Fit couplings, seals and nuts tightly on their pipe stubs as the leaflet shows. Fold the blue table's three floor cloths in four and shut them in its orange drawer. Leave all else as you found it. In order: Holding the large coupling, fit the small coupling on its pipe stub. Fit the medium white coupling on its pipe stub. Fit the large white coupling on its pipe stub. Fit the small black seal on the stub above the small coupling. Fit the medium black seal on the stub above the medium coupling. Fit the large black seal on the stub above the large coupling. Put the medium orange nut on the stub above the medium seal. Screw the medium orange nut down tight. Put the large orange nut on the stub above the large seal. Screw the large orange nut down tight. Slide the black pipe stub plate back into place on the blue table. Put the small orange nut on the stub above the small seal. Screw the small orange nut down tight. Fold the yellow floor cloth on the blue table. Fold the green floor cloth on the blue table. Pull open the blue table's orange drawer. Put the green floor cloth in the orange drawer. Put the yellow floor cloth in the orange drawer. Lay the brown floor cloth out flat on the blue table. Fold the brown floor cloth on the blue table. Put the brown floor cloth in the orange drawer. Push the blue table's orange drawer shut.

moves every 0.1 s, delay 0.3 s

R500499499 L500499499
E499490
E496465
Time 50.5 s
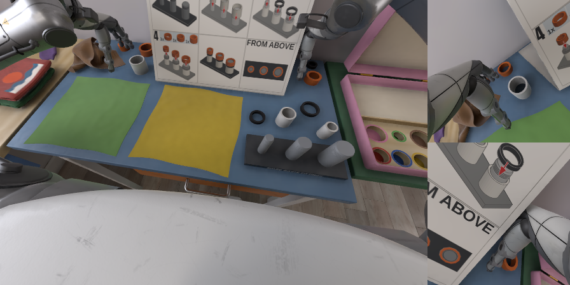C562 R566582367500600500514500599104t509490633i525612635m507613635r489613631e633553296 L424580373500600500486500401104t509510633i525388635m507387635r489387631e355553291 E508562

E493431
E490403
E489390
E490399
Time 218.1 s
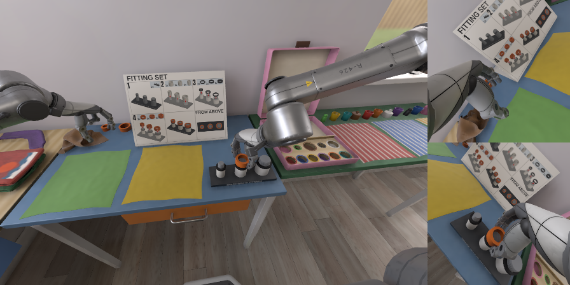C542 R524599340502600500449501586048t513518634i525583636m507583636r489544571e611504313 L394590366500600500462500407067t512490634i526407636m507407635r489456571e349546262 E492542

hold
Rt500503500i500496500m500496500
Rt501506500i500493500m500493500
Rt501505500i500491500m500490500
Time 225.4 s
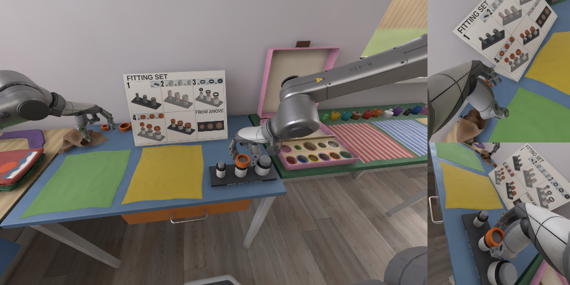C542 R524599341500600500426500567043t513519634i526579635m506577636r489543571e615503308 L395590366500600500462500407067t512490634i526407636m507407635r489456571e350545261 E492542

R500499499t505546482r500500497
Rt505546482r500501497
Rt505546482r500501497
R500500498499507500500t505546482r500501497
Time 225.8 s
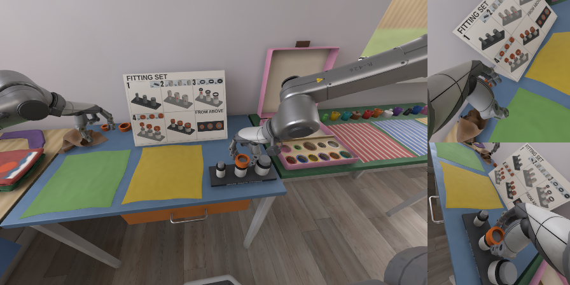C542 R524599341500600500426500567040t514522634i527578635m507577635r489543567e615503308 L394590366500600500462500407067t512490634i526407636m507407635r489456571e349545261 E492542

R500501498499524500500t505546482r500501497e492504511
R500501498500538500500t505546482
R500500498501546500500t505545482r500501499
R499500499501550500500t505545482r500502499e455498532
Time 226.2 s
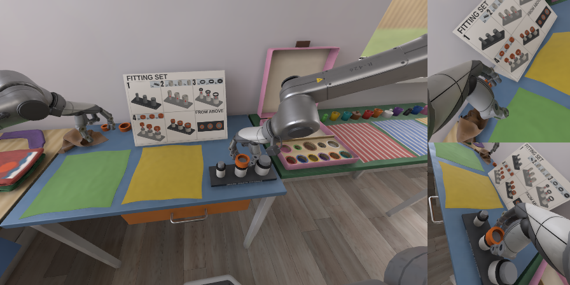C542 R524599341500600500428501570040t514522634i527578635m506577635r489544563e615503309 L394590366500600500462500407067t512490634i526407636m507407635r489456571e349545261 E492542

R499501499501551499500t505546482
R499500499501551499500t505546482i496476493e442499532
R499500499500552499500t505546482
R499501499500552499500t505546482
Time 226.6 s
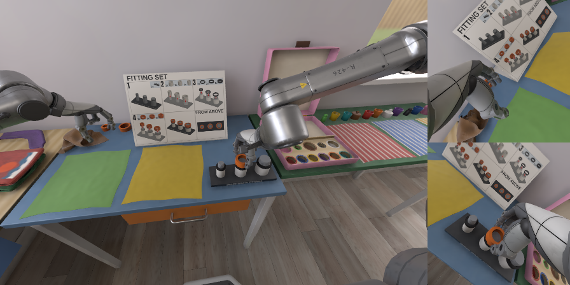C542 R525599341499600499482501598040t514522634i527578635m506577635r489546560e605504318 L394590366500600500462500407067t512490634i526407636m507407635r489456571e349546262 E492542

R499501499500552499500t505546482e456509519
R499500500500552499500t505546482
R499500500500552499500t505546482
R499501500500551499500t505546482
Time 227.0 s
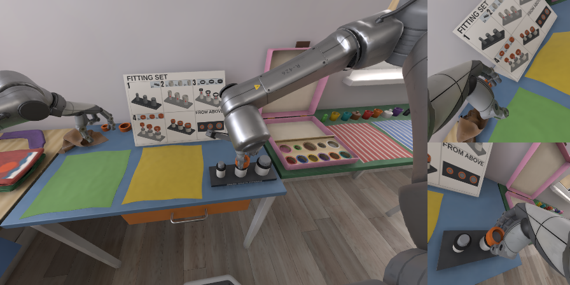C542 R525599341499600499553501585040t514522634i526578635m506577635r489547560e584505329 L395590366500600500462500407067t512490634i526407636m507407635r489456571e350546262 E492542

R500501500500551500500t505546482e488516509
R500500500500552500500t505545482i497475493
R500501501500552500500t505545482
R500501501500548500500t505545482
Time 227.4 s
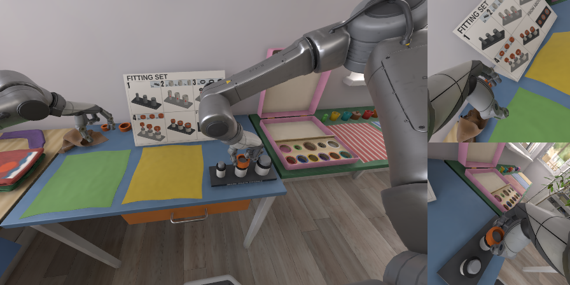C542 R524599340500600500596500527040t514522634i526579635m506578635r489547560e573510334 L395590366500600500462500407067t512490634i526407636m507407635r489456571e350545262 E492542

R500500501500531500500t504545482m500478491
Rt504545482
Rt504545482
R501500500t504544482
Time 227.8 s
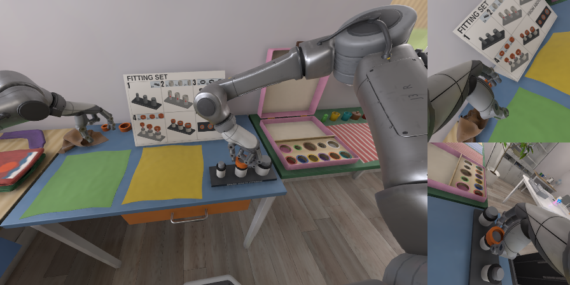C542 R524600340500600500590500456040t514523634i527579635m506578635r489547560e574516336 L395590366500600500462500407067t512490634i526407636m507407635r489456571e350546261 E492542

Rt503535489i497480495m500483494
Rt501512498i499493499m500494499
Rt500499500i500501500m500501500
hold
hold
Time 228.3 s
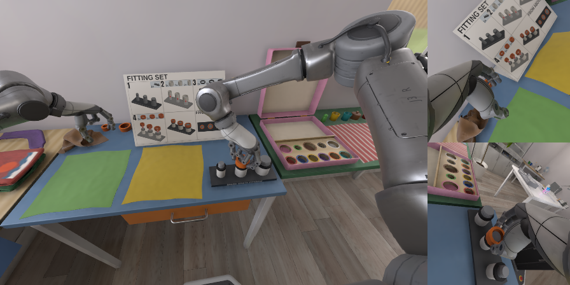C542 R524600340500600500585500447040t514523634i527579636m506578635r489547560e575517336 L395590366500600500462500407067t512490634i526407636m507407635r489456571e350546261 E492542

Rt500500499i500501500m500500499
Rt500498500i500502500m500502500
Rt499495500i500504500m500504500r500498503
Rt499497500i499503499m501505500r500497507
Rt500499500i499500500m501502500r500497507
R501499499500497500500t500501500i499498500m501499500r500499506
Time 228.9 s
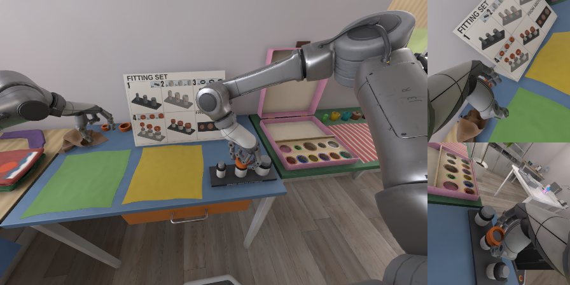C542 R524600341500600500585500447047t513519634i527583636m506582635r489547560e575517336 L395590366500600500462500407067t512490634i526407636m507407635r489456571e350545261 E492542

R501499499500480500500t500502500m500497500r500500504e492493499
R501500499500461500500m500498500r500500503
R501499498500451500500
R501498498500448500500
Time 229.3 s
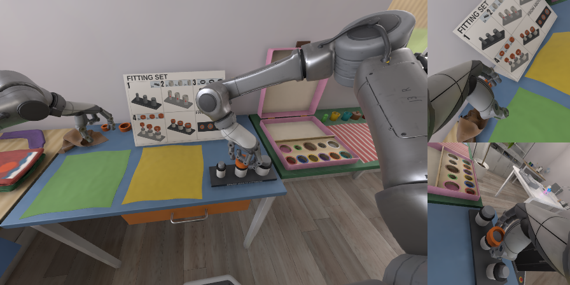C542 R524600341500600500587500451050t513518634i526584635m507584635r489544569e575517336 L395590366500600500462500407067t512490634i526407636m507407635r489456571e350545261 E492542

R502499499501448500500e504484493
R501499499501449500500
R501499499500449500500
R501498499500449500500
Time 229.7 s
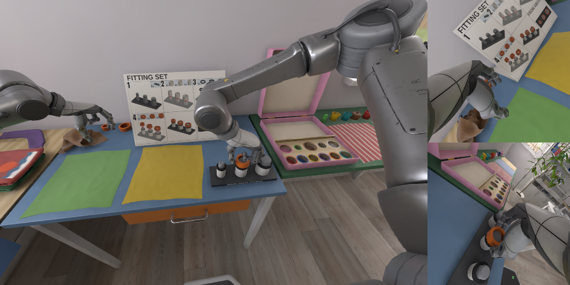C542 R524600340500600499598500519048t513519634i526583635m507583635r489544571e573512335 L395590366500600500462500407067t512490634i526407636m507407635r489456571e350545261 E492542

R502499499500449500500e534490486
R502499499500449501500
R502499499500449501500e549495477
R502499500501449501500
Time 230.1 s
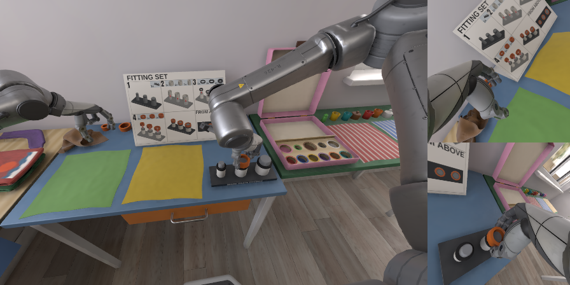C542 R524599341501600499560500580048t513519634i526583635m507583635r489544571e580506331 L395590366500600500462500407067t512490634i526407636m507407635r489456571e350545261 E492542

R501498500501449501500
R502499499500450501500e551505468
R502499499499454501500
R502499500499458502500e527499477
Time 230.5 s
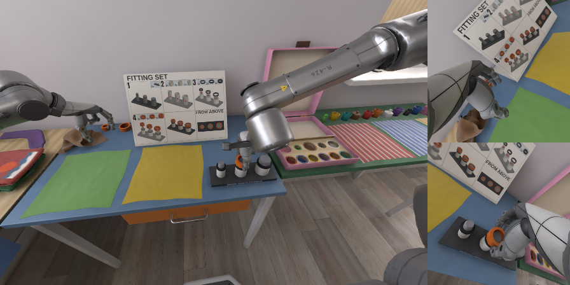C542 R524600341501600500490500599048t513519634i526583635m507583635r489544571e598504322 L395590366500600500462500407067t512490634i526407636m507407635r489456571e350545261 E492542

R501498501500467502500
R501498502500483503500e506497492
R500499501500495502500
hold
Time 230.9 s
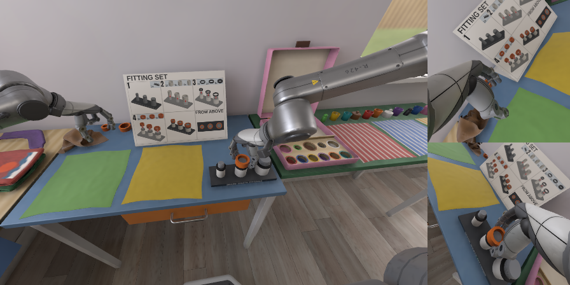C542 R525600341502600500432501573048t513519634i526583635m507583635r489544571e614504311 L394590366500600500462500407067t512490634i526407636m507407635r489456571e349546261 E492542

Rt500502500i500497500m500497500
Rt500499500i500493500m500494500
Ri500491500m500491500
Rt500501500i500499500m500501500
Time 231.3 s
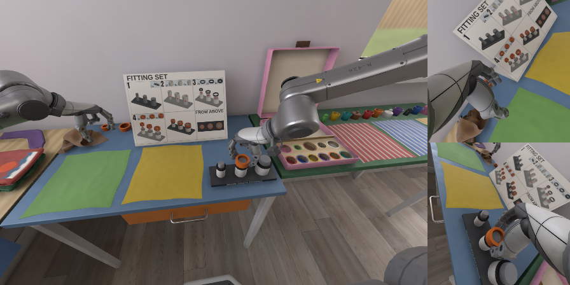C542 R524599341500600500425500567048t513519634i526583635m507583635r489544571e615503309 L395590366500600500462500407067t512490634i526407636m507407635r489456571e349545261 E492542

Rt501517498i499494499m500494498r500500499
Rt503534492i498485496m499486495r500500497
Rt505545484i498477493m499479492
Rt504543484r500500497
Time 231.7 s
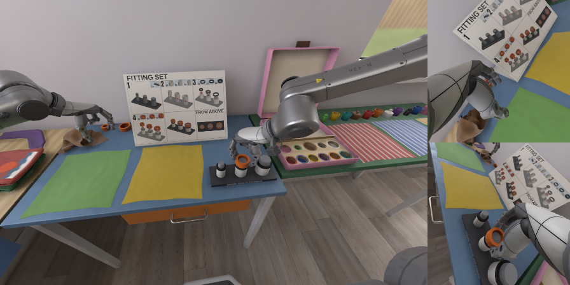C542 R524599341500600500426500567044t513518634i526579636m507579635r489544571e615503309 L395590366500600500462500407067t512490634i526407636m507407635r489456571e350545261 E492542

Rt505545483i497474492m500477491r500500497
Rt505545482r500500497
Rt505545482r500501497
Rt505545482i496475492r500501497
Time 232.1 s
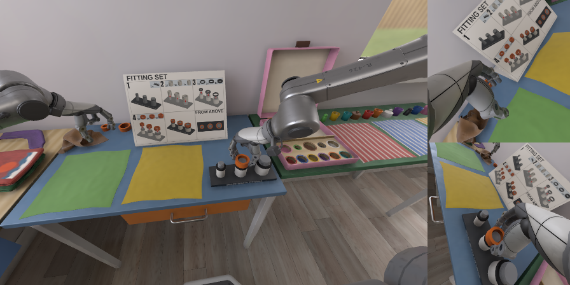C542 R524599341500600500426500567040t514522634i527578635m506577635r489544567e615503308 L394590366500600500462500407067t512490634i526407636m507407635r489456571e349545261 E492542

R500500497499508500500t505545482r500501497e499505504
R500501497499524500500t505545482r500501497
R500501498500537500500t505545482
R500501498501546500500t505545482r500501499
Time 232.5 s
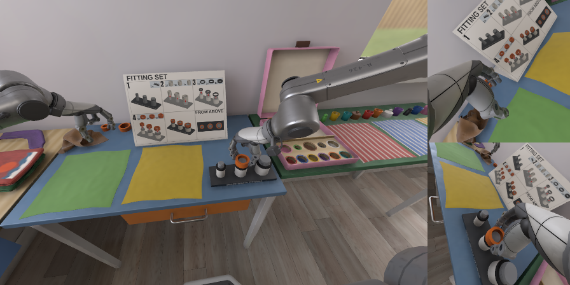C542 R525599341500600500426500568040t514522634i526578635m507577635r489545563e615503308 L394590366500600500462500407067t512490634i526407636m507407635r489456571e349545261 E492542

R499501498501550500500t505545482r500501499
R499501498501552499500t504545482e445498536
R498501498500552499500t504545482
R498500499500552499500t504545482e443501528
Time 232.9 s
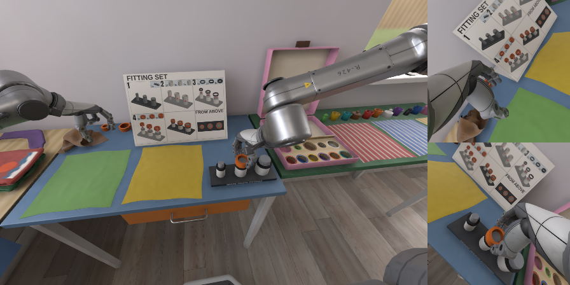C542 R525599341499600499472500596040t514522634i526578635m507577635r489546560e609504314 L394590366500600500462500407067t512490634i526407636m507407635r489456571e349545262 E492542

R499500499500551499500t504545482
R498501499500551499500t504545482
R498501499500552499500t504545482
R498501500500552499500t504545482e472514513
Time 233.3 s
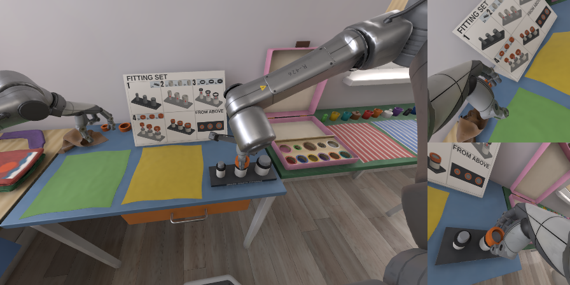C542 R525600341499600499545501589040t514522634i526578635m507577635r489546560e589504327 L395590366500600500462500407067t512490634i526407636m507407635r489456571e349546262 E492542

R498501500500551499500t504545482
R499501500500551500500t504545482
R499501501500552500500t504544482
R499501501500552500500t504544482e501515506
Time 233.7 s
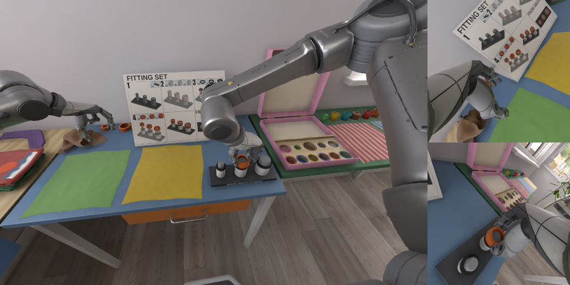C542 R525600340500600500593500536040t514522634i526578635m507578635r489546560e575509333 L395590366500600500462500407067t512490634i526407636m507407635r489456571e349545262 E492542

R499501501500548500500t504544482
R500500501501531500500t504544483
Rt504544483
Rt504544483
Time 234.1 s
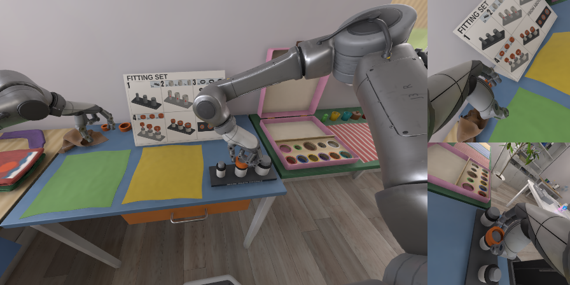C542 R524600340500600500593500464040t514523634i526579635m507578635r489546560e573515336 L395590366500600500462500407067t512490634i526407636m507407635r489456571e350546261 E492542

R501500501500501501500t504544483
Rt503544483
Rt502534489i498480495m499482494
Rt500512498i499493499m500494499
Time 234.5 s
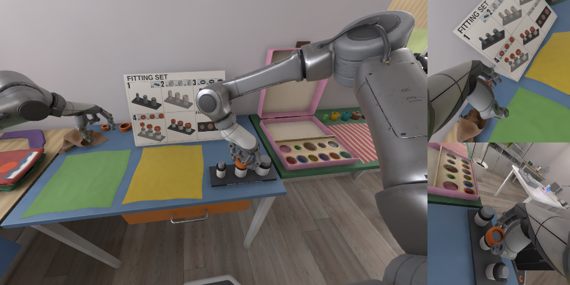C542 R524600340500600500585500447040t514523634i526579635m507578635r489546560e575517336 L395590366500600500462500407067t512490634i526407636m507407635r489456571e350546262 E492542

Rt500499500i500501500m501500500
Rm501500500
Rm500500499
Rt500500499i499500500
Rt500498500i500502500m500502500
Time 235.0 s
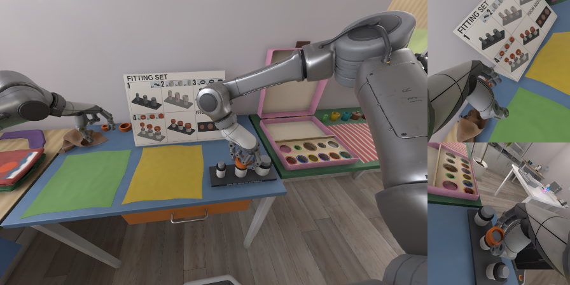C542 R524600340500600500585500447043t514521634i526581636m507580636r489546560e575517336 L395590366500600500462500407067t512490634i526407636m507407635r489456571e350546262 E492542

Rt499495500i500505500m500504500r500499503
Rt499497500m500504500r500499506
Rt500499500i499501500m500502500r500499507
R501500499500496500500t500502500i499498500m500499500r500499506
R501500499500479500500i500497500m500498500r500499505
R501499499500461500500r500499503
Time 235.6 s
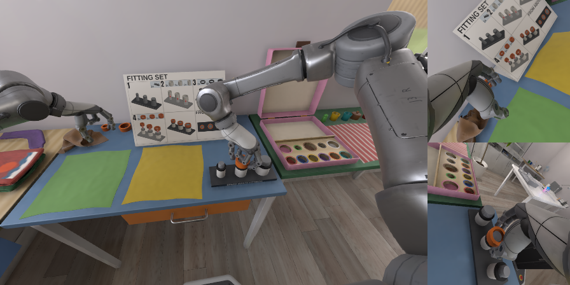C542 R524600341500600500585500447052t513517634i526585636m507584635r489545563e575517336 L395590366500600500462500407067t512490634i526407636m507407635r489456571e350545261 E492542

R501498498500451500500r500499502e491485496
R501499498501449500500
R501499499501448500500
R501499499500448500500
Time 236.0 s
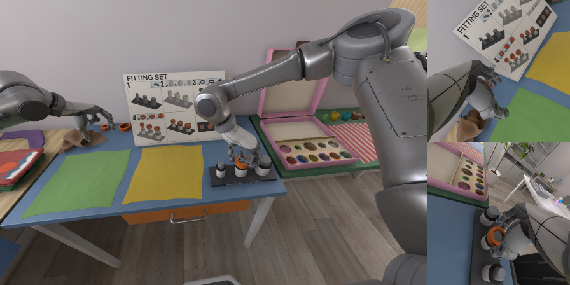C542 R524600340500600500596500473049t513518634i526583636m507583635r489544570e574515336 L395590366500600500462500407067t512490634i526407636m507407635r489456571e350545261 E492542

R502498499500449500500
R502498499501449500500e524487488
R502498499501449500500
R501499499501449500500
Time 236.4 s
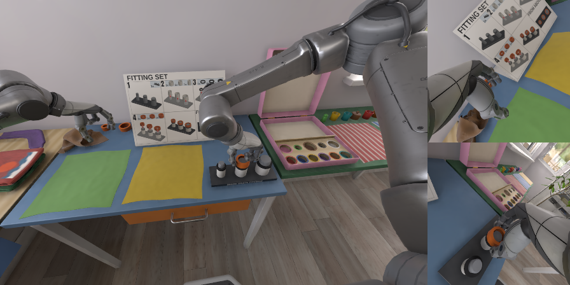C542 R524600341500600499589501545048t513518634i526583636m507583635r489543571e575509333 L395590366500600500462500407067t512490634i526407636m507407635r489456571e350545261 E492542

R502500499500449501500e548497477
R502499500500449501500
R502498499500449501500
R502498499500450501500e550505468
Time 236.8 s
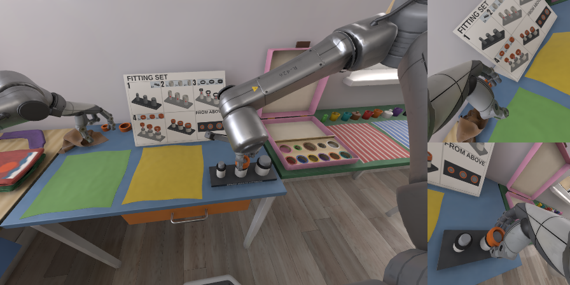C542 R524600341501600500535500593048t513518634i526583636m507583635r489543571e588505328 L395590366500600500462500407067t512490634i526407636m507407635r489456571e350546261 E492542

R502499500500454501500
R501499500499458502500e526499477
R501499501500467502500
R501498502500483502500e506497493
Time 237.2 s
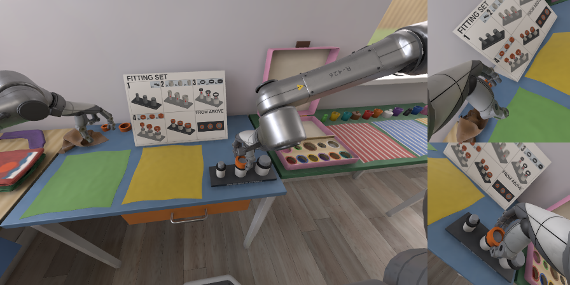C542 R524600340502600500463501593048t513518634i526583636m507583635r489543571e608505316 L394590366500600500462500407067t512490634i526407636m507407635r489456571e349546261 E492542

hold
hold
R500500499500501501500t500502500i500496500m500497500
Rt501506501i500492500m500493500
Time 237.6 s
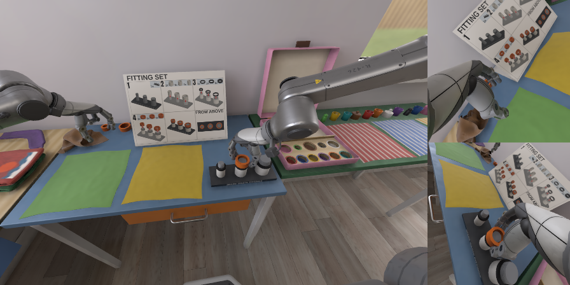C542 R525600341501600500426501567048t513518634i526583636m507583635r489543571e615504309 L394590366500600500462500407067t512490634i526407636m507407635r489456571e349545261 E492542

Rt501505501i500490500m500491500
Rt500505499i499496499m500498499
Rt502524494i498489497m499491496r500500498
Rt504540486i497481494m499484493r500500497
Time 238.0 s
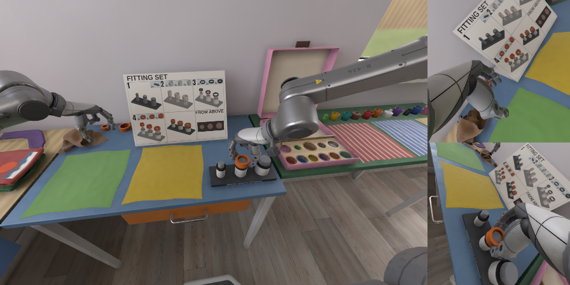C542 R524600341500600500426500567044t513519634i526580636m507580635r489543571e616504309 L394590366500600500462500407067t512490634i526407636m507407635r489456571e349546261 E492542

Rt505546483i497477493m499480493r500500497
Rt505544483i497476493m500480493r500500497
Rt505545482i497474492m500479492r500500497
Rt505545482r500500497
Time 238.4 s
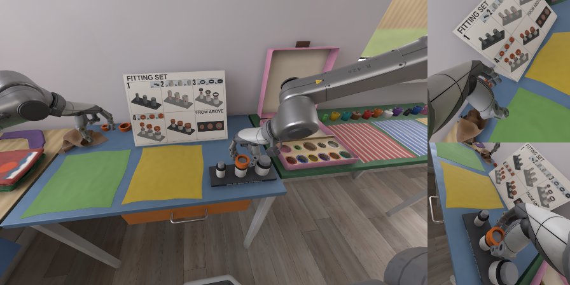C542 R524600341500600500426500567040t514522634i526578636m506578635r489543569e616504309 L394590366500600500462500407067t512490634i526407636m507407635r489456571e349546261 E492542

R501500498500507500500t505545482r500501497e500505503
R501501498500523500500t504539486i497478494m499482494r500501497e495509510
R500501499500538500500t502532490i497481495m499485495r500501497
R500501499500546500500t503537488i497479494m500482494
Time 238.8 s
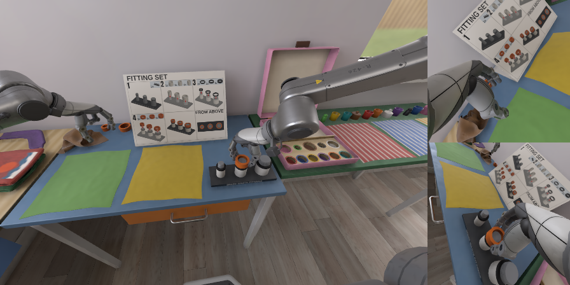C542 R524600341500600500426500568040t514522634i527578636m507578635r489543565e616504309 L394590366500600500462500407067t512490634i526407636m507407635r489456571e349546262 E492542

R500501499500550500500t504541485i496477493m500481493r500501498
R499500499501551499500t505545482i496475492m500479492e446498535
R499500499501551499500t505545482m499479492r500502499
R499500499500552499500t505546482e443502528
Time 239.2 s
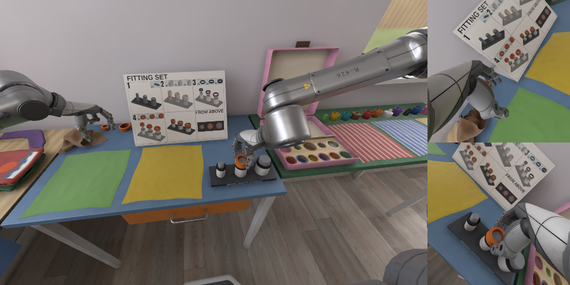C542 R525600341499600499472501596040t514522634i527578635m507578635r489545561e610506315 L394590366500600500462500407067t512490634i526407636m507407635r489456571e349546262 E492542

R499500499500552499500t505545482e446501522
R499500499500551499500t505545482e452503517
R499500499500551499500t505546482
R499501499500552499500t504545482
